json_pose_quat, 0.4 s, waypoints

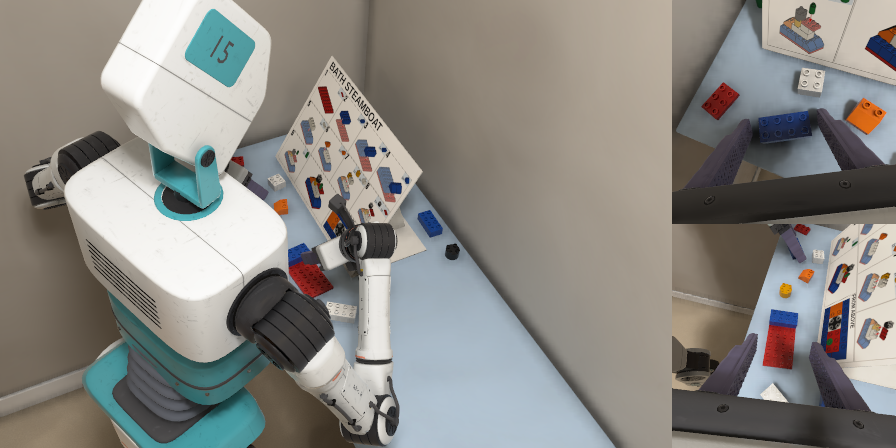R 371 7 156, 17 63 -76, 97 -26 0, 69. L 472 358 20, 55 8 -83, 13 -99 0, 86. Base. Camera -416 -739 1433, 50 45 -74, 69 -72 2
{"right": {"position": [0.371, 0.007, 0.156], "rotation": [0.210, -0.742, -0.573, -0.276], "gripper": 0.069}, "left": {"position": [0.472, 0.358, 0.020], "rotation": [0.021, -0.955, -0.062, -0.290], "gripper": 0.086}, "base": [0.000, 0.000, 0.000]}

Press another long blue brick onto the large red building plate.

{"left": {"gripper": 0.053}}
